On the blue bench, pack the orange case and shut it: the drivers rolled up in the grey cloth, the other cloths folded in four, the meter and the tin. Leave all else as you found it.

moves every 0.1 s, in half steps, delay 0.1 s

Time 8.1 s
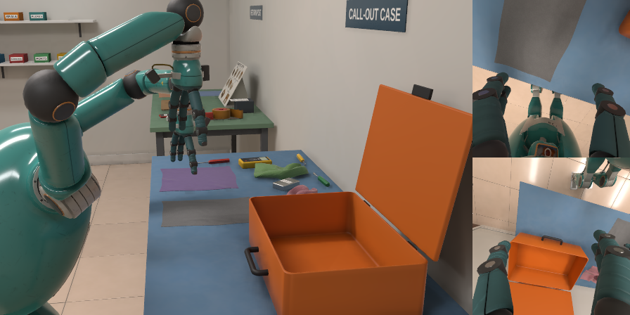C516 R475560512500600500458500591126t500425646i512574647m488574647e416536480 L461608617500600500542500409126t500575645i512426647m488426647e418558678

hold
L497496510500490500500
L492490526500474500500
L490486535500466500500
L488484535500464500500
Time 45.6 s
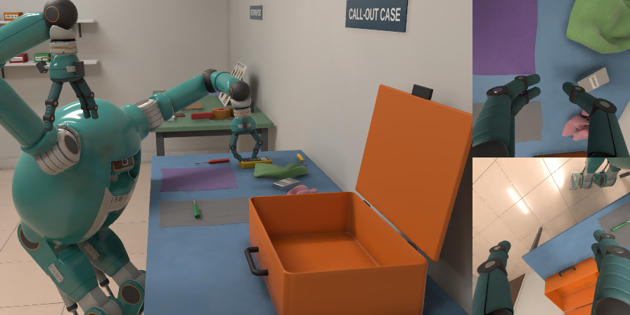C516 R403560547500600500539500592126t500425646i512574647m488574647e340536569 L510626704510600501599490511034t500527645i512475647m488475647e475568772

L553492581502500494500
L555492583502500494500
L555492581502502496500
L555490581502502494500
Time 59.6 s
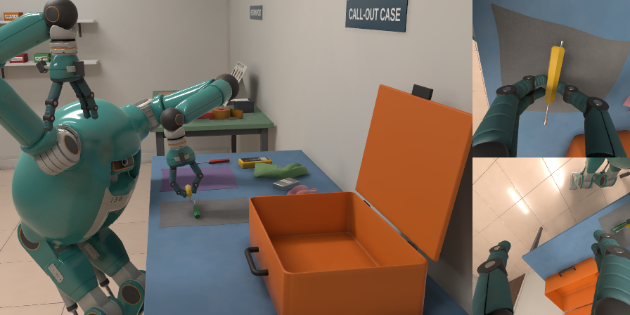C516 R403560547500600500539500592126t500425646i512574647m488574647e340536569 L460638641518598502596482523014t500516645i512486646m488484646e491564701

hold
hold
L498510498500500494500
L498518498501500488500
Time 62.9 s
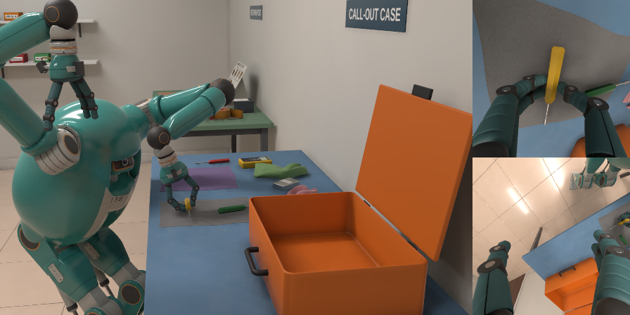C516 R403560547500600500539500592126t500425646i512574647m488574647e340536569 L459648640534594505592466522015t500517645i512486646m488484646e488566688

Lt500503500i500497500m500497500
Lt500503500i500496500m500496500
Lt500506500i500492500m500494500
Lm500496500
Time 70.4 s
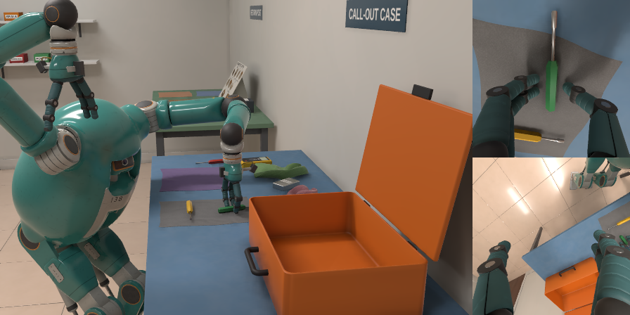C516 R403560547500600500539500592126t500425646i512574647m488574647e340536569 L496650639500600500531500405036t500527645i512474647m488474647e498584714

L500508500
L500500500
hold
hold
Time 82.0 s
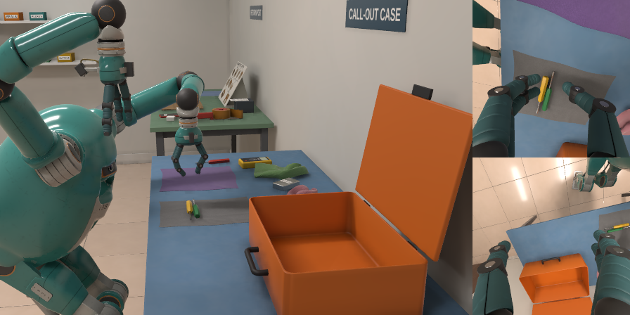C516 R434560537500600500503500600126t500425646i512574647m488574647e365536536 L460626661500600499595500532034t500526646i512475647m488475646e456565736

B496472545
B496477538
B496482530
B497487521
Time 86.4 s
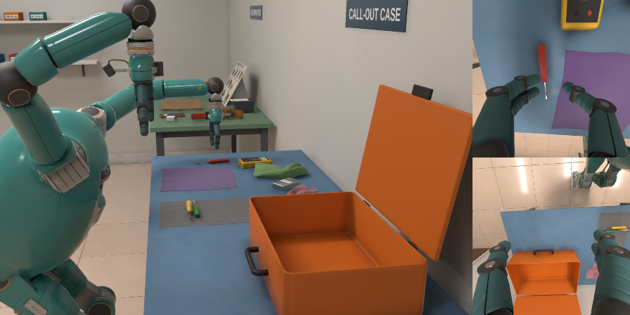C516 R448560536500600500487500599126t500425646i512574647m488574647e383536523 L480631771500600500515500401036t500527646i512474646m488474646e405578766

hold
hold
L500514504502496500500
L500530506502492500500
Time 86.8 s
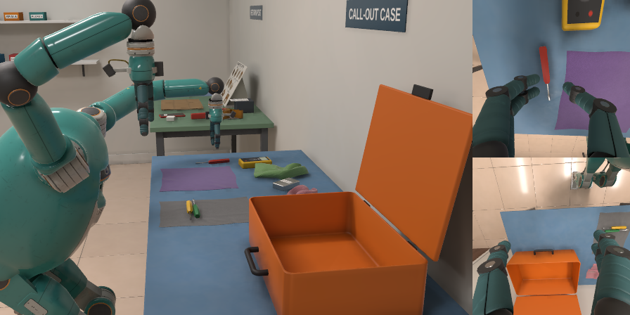C516 R448560536500600500487500599126t500425646i512574647m488574647e383536523 L480632772500600500513500401036t500527646i512474646m488474646e405578765

L500538508500492500500
L500536508500492500500
L502536508500492500500
L500536508500492500500
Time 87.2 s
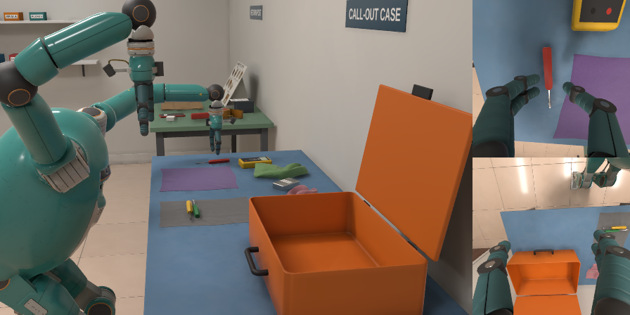C516 R448560536500600500487500599126t500425646i512574647m488574647e383536523 L480640773500600500520500402036t500527646i512474646m488474646e405580766

L500536508500492500500
L500534508502492500500
L500520506
hold
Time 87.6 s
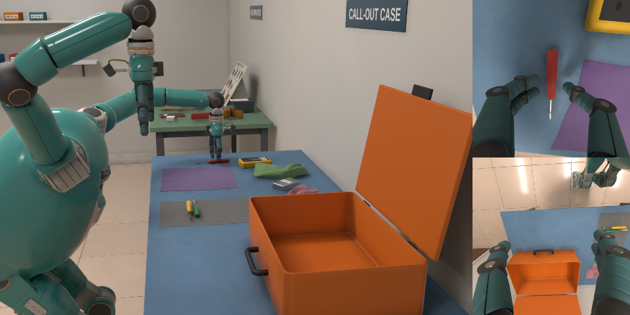C516 R448560536500600500487500599126t500425646i512574647m488574647e383536523 L480647775499600501525501403036t500527646i512474646m488474646e406583766

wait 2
L500502500
L500504500
L500508500
L500508500498500498500
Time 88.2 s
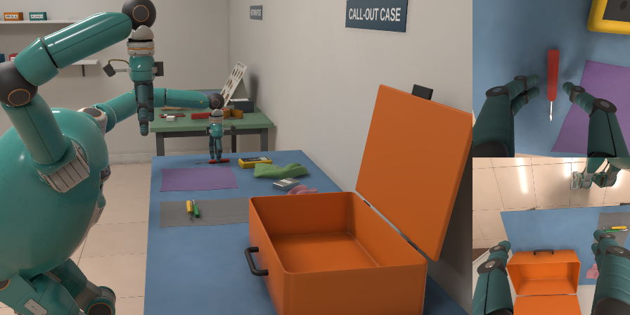C516 R448560536500600500487500599126t500425646i512574647m488574647e383536523 L480648775500600501525501403036t500527646i512474646m488474646e406583766

L502508500
L502506500
L500508498
L500508500
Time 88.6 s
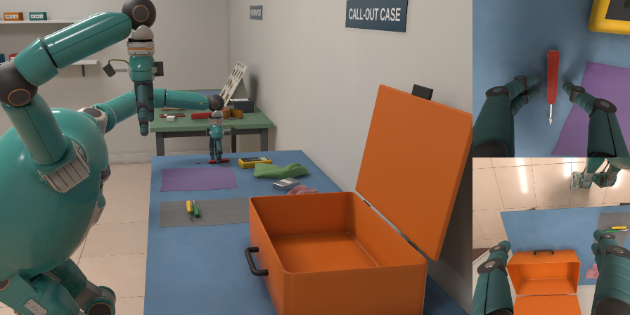C516 R448560536500600500487500599126t500425646i512574647m488574647e383536523 L480649775501600500525500403036t500527646i512474646m488474646e405584766

L500508500
L500508500
L500500500
hold
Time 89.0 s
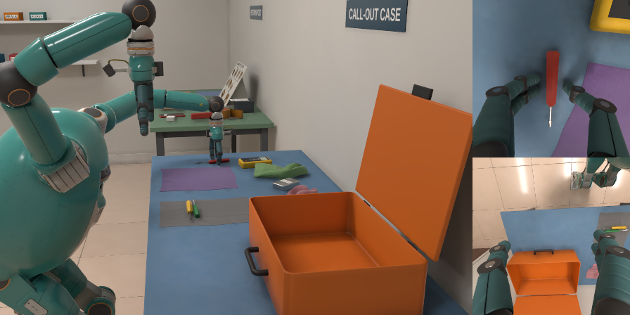C516 R448560536500600500487500599126t500425646i512574647m488574647e383536523 L480651775501600500525500403036t500527646i512474646m488474646e406584766

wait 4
Lt500499500
Lt500495500i500504500m500505500
hold
Lt500495500i500504500
Lt500495500i500504500m500505500
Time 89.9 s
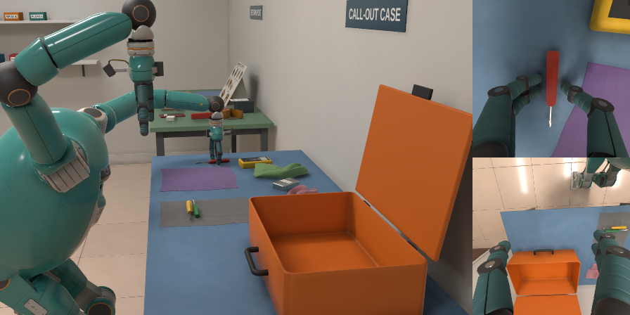C516 R448560536500600500487500599126t500425646i512574647m488574647e383536523 L480651775501600500525500403028t500523646i512477646m488478646e406584766

Lt500495500i500504500m500504500
Lt500495500i500504500m500504500
Lt500495500i500504500m500505500
Lt500495500i500504500
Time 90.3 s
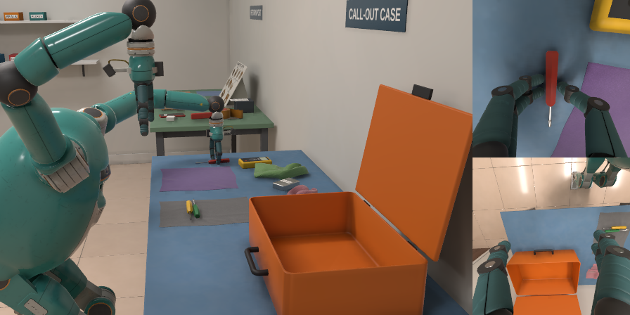C516 R448560536500600500487500599126t500425646i512574647m488574647e383536523 L480651775501600500525500403018t500517646i512481646m488482646e406584766

Lt500499500i500504500m500505500
Lt500497498i500501499m500502499
Lt500492496i500505498m500505498
L500502500t500486495i500508497m500508497
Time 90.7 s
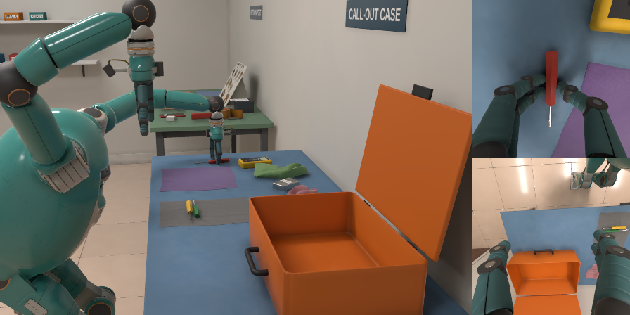C516 R448560536500600500487500599126t500425646i512574647m488574647e383536523 L480651775501600500525500403016t500517646i512483646m488484647e406584766

Lt500486495i500509497m500509497
L500502500m500510496
Lt500488495i500510497
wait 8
L500494500
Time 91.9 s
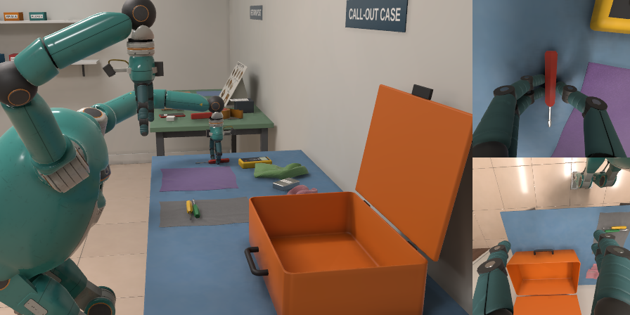C516 R448560536500600500487500599126t500425646i512574647m488574647e383536523 L480651775501600500525500403014t500515645i512483646m488484646e406584766

L500490498
L500486498
L500484496
L499478488500496500500
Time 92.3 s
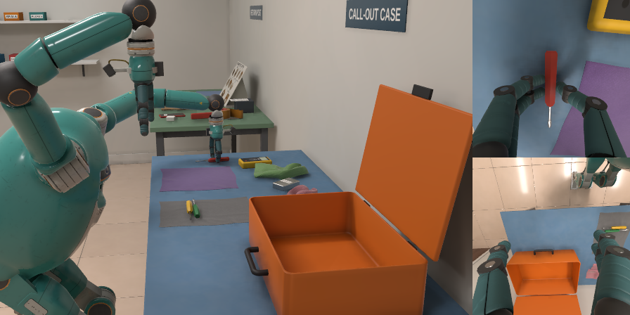C516 R448560536500600500487500599126t500425646i512574647m488574647e383536523 L480649775500600500525500403014t500515645i512483646m488484646e405584766

L499472478500492500500
L498470474500490502500
L498470474498488502500
L498470474498488500500
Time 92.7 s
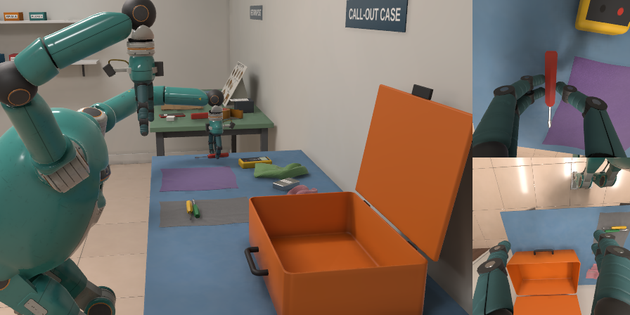C516 R448560536500600500487500599126t500425646i512574647m488574647e383536523 L479643770500600500531500405014t500515645i512483646m488484646e405582766

L498472468500488500500
L497482442502482504500
L499492414502472504500
L498498402502468506500
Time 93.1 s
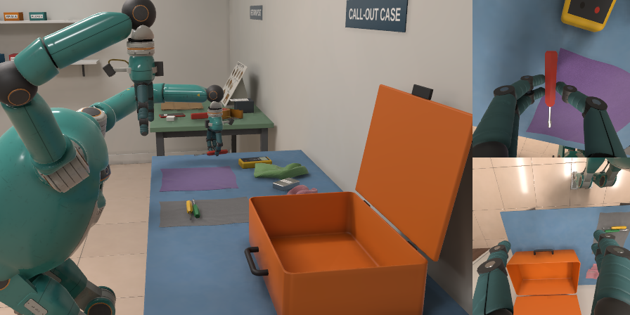C516 R448560536500600500487500599126t500425646i512574647m488574647e383536523 L479638760499600500543501410014t500515645i512483646m488484646e405580766

L496500400502468506500
L496500400502468504500e531494484
L496498402502468504500e535492480
L496498402502468506500
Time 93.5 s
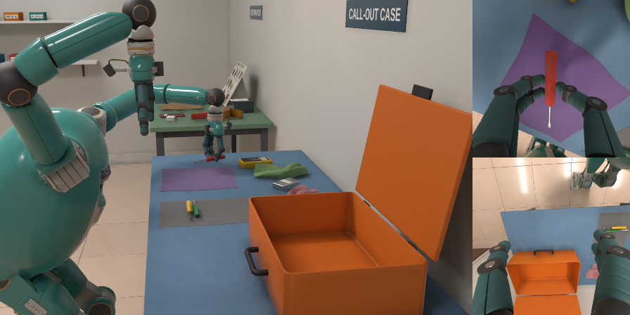C516 R448560536500600500487500599126t500425646i512574647m488574647e383536523 L478637738495600502564505423014t500515645i512483646m488484646e410579764

L496500402502468506500
L496500402502466506500
L496498402502466506500
L496498400502468504500
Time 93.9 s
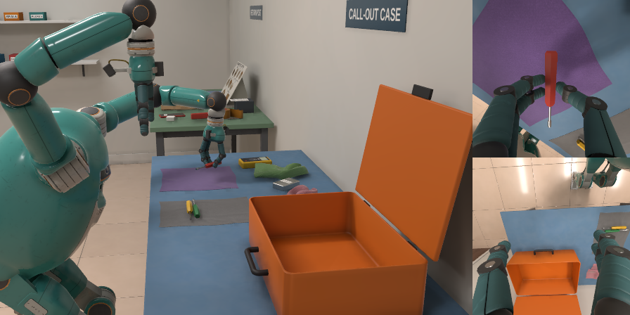C516 R448560536500600500487500599126t500425646i512574647m488574647e383536523 L477637716490599502580509441014t500515645i512483646m488484646e419579758

L496500402502468504500e549494457
L496500402502468506500
L496498402502468506500
L496498402502468506500
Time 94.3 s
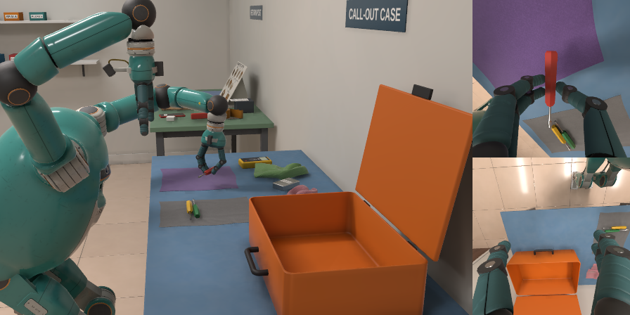C516 R448560536500600500487500599126t500425646i512574647m488574647e383535523 L476637694486599501592514462014t500515645i512483646m488484646e430579748

L496498402502468504500
L496500402502466504500
L496500402502466506500
L494500401502468506500e538496432
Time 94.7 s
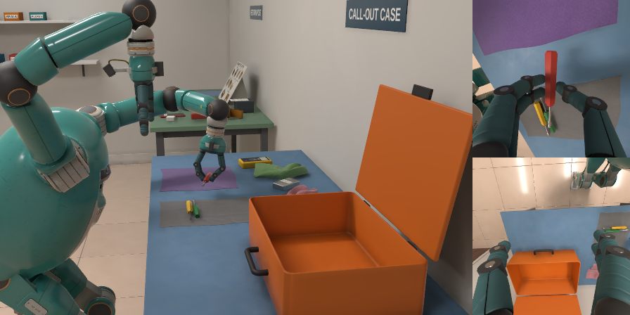C516 R448560536500600500487500599126t500425646i512574647m488574647e383535523 L474637672482598499597518487014t500515645i512483646m488484646e441579736

L496500406502470504500e534492432
L496504430502480504500
L497512456500490504500
L496516470500496504500
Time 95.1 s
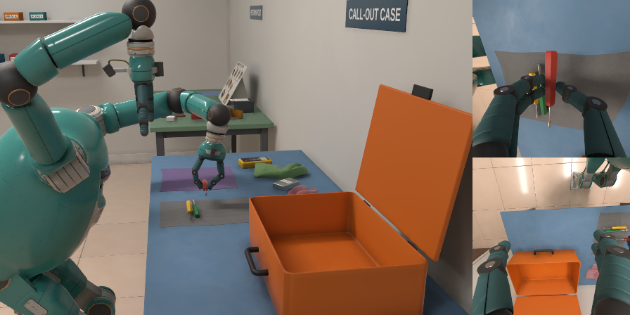C516 R448560536500600500487500599126t500425646i512574647m488574647e383536523 L473638654479598497598522505014t500515645i512483646m488484646e448579721

L498516470500496502500
L498516468500496502500
L496516468500496504500
L496516470500496504500
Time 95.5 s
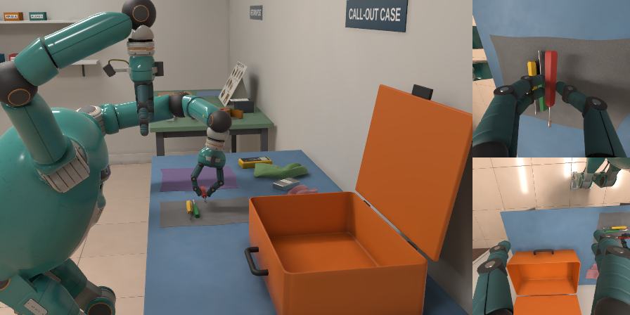C516 R448560536500600500487500599126t500425646i512574647m488574647e383536523 L473641647476597497597524508014t500515645i512483646m488484646e450581716

L498514472500496502500
L499510482
L500504494500498500500
L500500500
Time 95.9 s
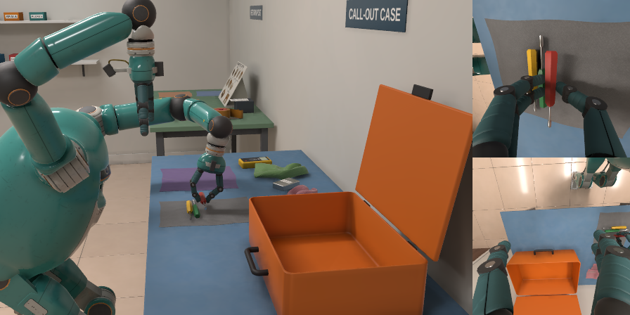C516 R448560536500600500487500599126t500425646i512574647m488574647e383536523 L472644643475597496596525510014t500515645i512483646m488484646e452583711

hold
hold
L500502500
L500506500
L498510500
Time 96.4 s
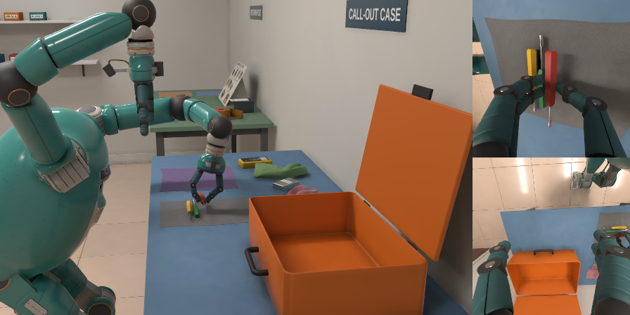C516 R448560536500600500487500599126t500425646i512574647m488574647e383536523 L472644643475597496596525511014t500515645i512483646m488484646e452583711

L498510500
L500510500
L500508500502500502500
hold
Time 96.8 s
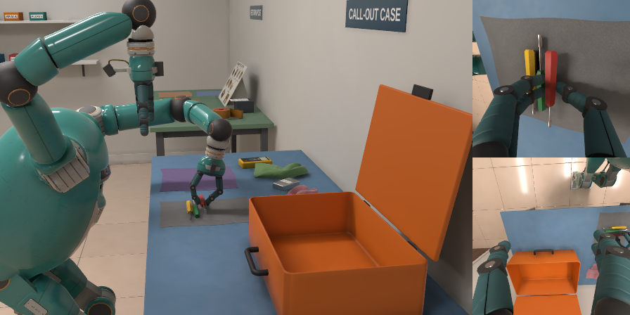C516 R448560536500600500487500599126t500425646i512574647m488574647e383536523 L472646643475597496596526511014t500515645i512483646m488484646e452584711

L500502500500500500500
L500500502
hold
hold
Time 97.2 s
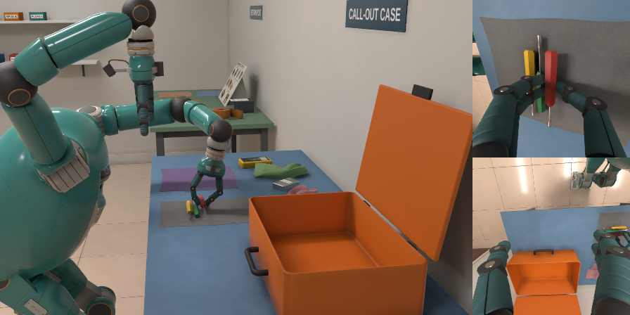C516 R448560536500600500487500599126t500425646i512574647m488574647e383536523 L472647643474597497596526511014t500515645i512483646m488484646e452584710

hold
Lt500494498i500505498m500505498
Lt500499500i500501500m500501500
Lt500502500i500498500m500499500
Lt500503500i500497500m500497500
Lt500503500i500496500m500496500
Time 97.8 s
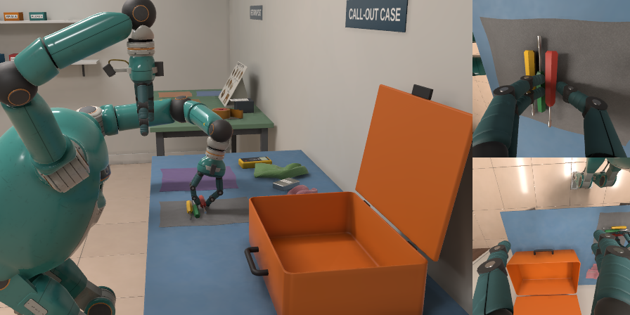C516 R448560536500600500487500599126t500425646i512574647m488574647e383536523 L472647643474597497596526511016t500516646i512482647m488483647e452584711

Lt500508500i500494500m500493500
Li500496500m500495500
Li500497500
hold
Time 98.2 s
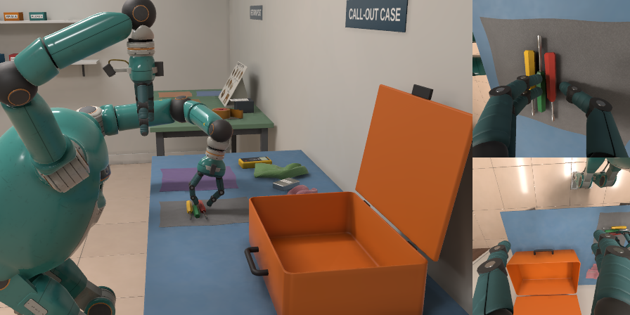C516 R448560536500600500487500599126t500425646i512574647m488574647e383536523 L472647643474597497596526511029t500523646i512477647m488477647e452584711

hold
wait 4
L500488500500500496500
L502476500501498490500
L502470502503498488500
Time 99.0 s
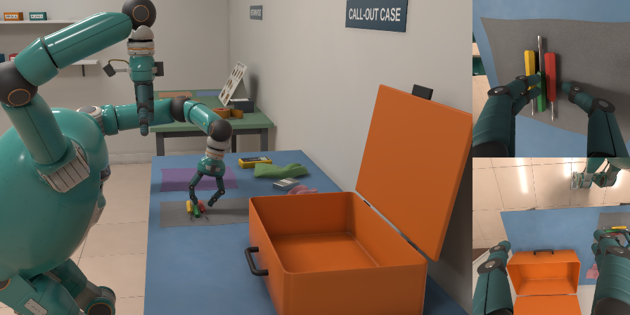C516 R448560536500600500487500599126t500425646i512574647m488574647e383536523 L472646643475597497596525511032t500525646i512476647m488476647e452584711

L502472502503498488500
L500484500
L500494500
L500500500
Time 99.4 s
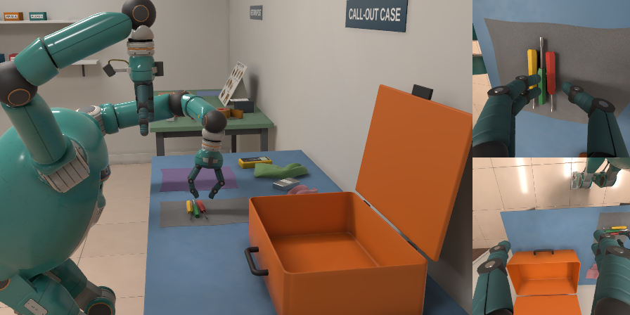C516 R448560536500600500487500599126t500425646i512574647m488574647e383536523 L473640643483599498598517513032t500525646i512476647m488476647e451579712

hold
L496500502t500498500i500501500m500501500
L481490511500500494500t500499500
L465480522501500486500
L454476527503498484500
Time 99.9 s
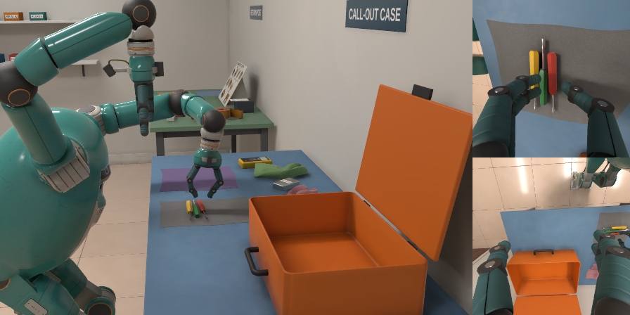C516 R449560536500600500487500599126t500425646i512574647m488574647e383536523 L471640644484599498598516512030t500524646i512477647m488477646e450578714

L452478527503498486500
L454478527503500486500
L454480527501500486500
L453490521500500492500
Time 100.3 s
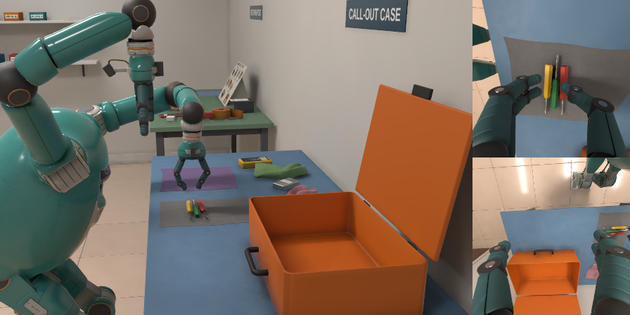C516 R448560536500600500487500599126t500425646i512574647m488574647e383536523 L461635650496600500599504513030t500524646i512477647m488477646e445572723

L449504517e487490519
L447512515e489494517
L451512513e491498517
L469506508e496500506
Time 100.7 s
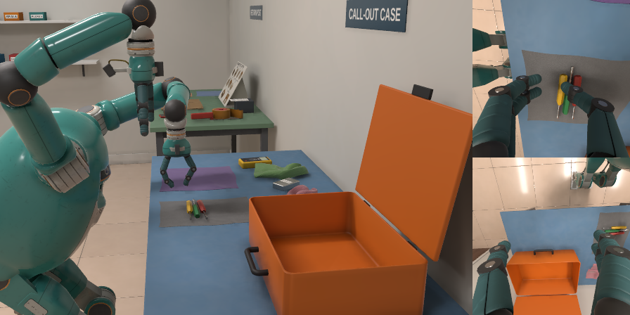C516 R448560536500600500487500599126t500425646i512574647m488574647e383536523 L450634654500600500599500513030t500524646i512477647m488477646e442570729

Le498498504
hold
hold
hold
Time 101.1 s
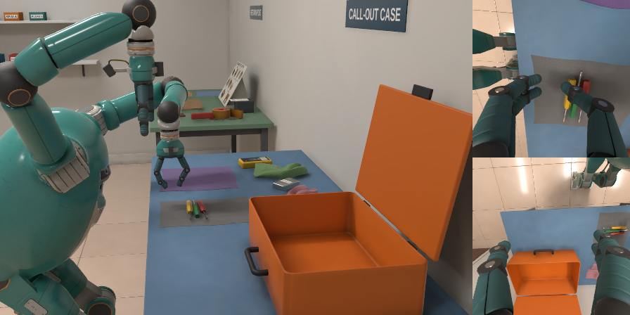C516 R448560536500600500487500599126t500425646i512574647m488574647e383536523 L446635655500600500599500513030t500524646i512477647m488477646e441569730

R500502500
R504510496502498500500
R508520492504498500500
R515530491506496500500e512522475
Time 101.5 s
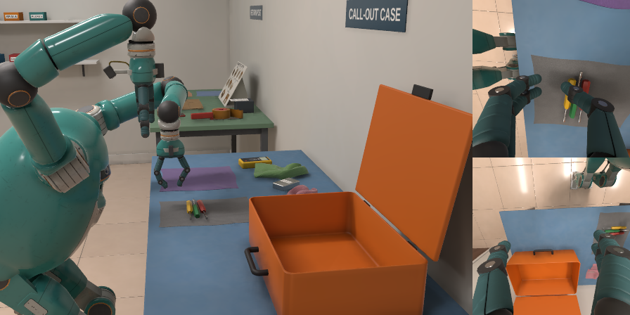C516 R449561536500600501486499599126t500425646i512574647m488574647e383536522 L446635655500600500599500513030t500524646i512477647m488477646e441569730

R519538491510494501500e518532465
R525548491512492501500e522538461
R530558496512488501500e526544460
R534566506512486499500e535552458
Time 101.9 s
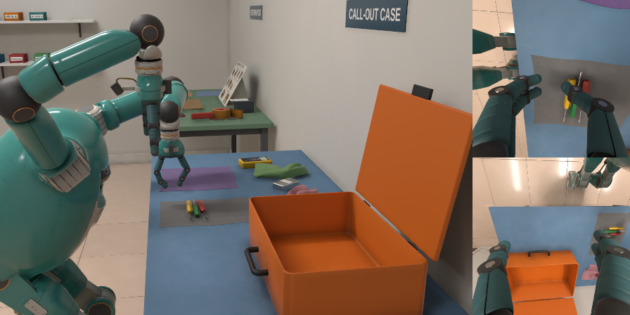C516 R453571534499600509481491598126t500425646i512574647m488574647e386543515 L446635655500600500599500513030t500524646i512477647m488477646e441569730

R539574516512482499500e543558458
R542578529514478501500e552564461
R544582543514474501500e562566468
R541588559510470501500e570568476
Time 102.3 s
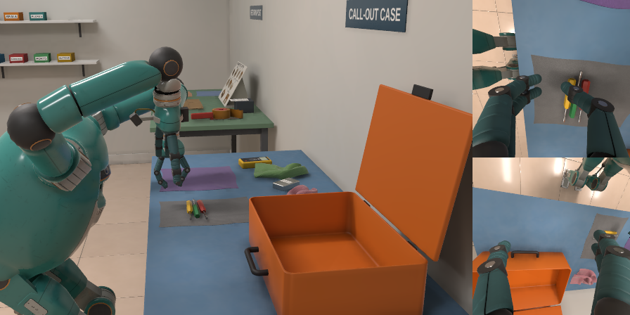C516 R462587539497598519467481592126t500425646i512574647m488574647e396555506 L446635655500600500599500513030t500524646i512477647m488477646e441569730

R536590574508466502500e577566487
R531586588506462502500e582566497
R524580602504458498500e588558509
R513572613502454496500e593550524
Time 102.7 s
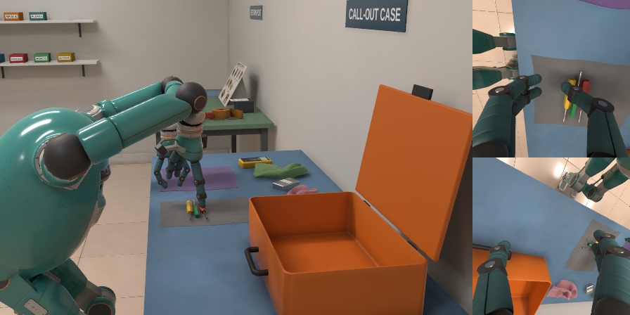C516 R469607557490597522443476579126t500425646i512574647m488574647e413570503 L446635655500600500599500513030t500524646i512477647m488477646e441569730

R503562620500450494500e592536536
R493556622498450492500e591528548
R483546619497450490500e587520555
R473540613497450490500e580510563
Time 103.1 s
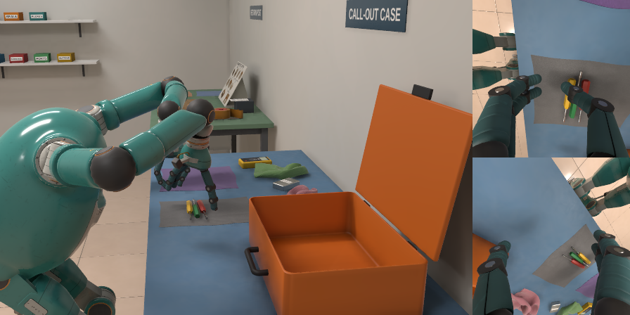C516 R469620584487598517417480552126t500425646i512574647m488574647e434579511 L446635655500600500599500513030t500524646i512477647m488477646e441569730

R468532602497452490500e570502564
R463528590495454488500e562498566
R461524578495458488500e552490565
R462522566495462488500e543488559
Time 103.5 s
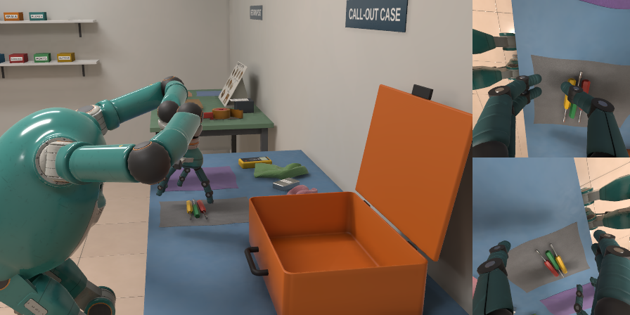C516 R461627605491599508402490519126t500425646i512574647m488574647e450580525 L446635655500600500599500513030t500524646i512477647m488477646e441569730

R463518554497466490500e535490558
R467514542496470492500e527490550
R474514527494476492500e520488541
R479512515494482494500e512488529
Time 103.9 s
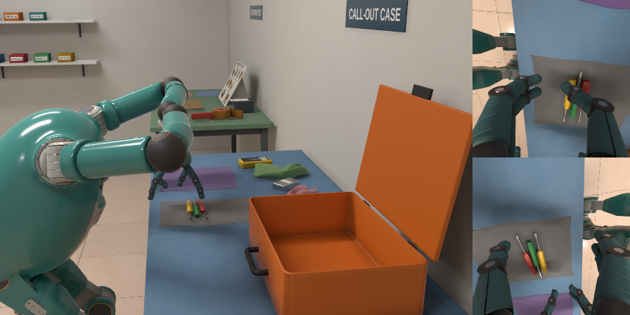C516 R453631616498600503400498494126t500425646i512574647m488574647e459578538 L446635655500600500599500513030t500524646i512477647m488477646e441569730

R488510507496488498500e507492520
R494504504498494498500e503496510
Re500496502
hold
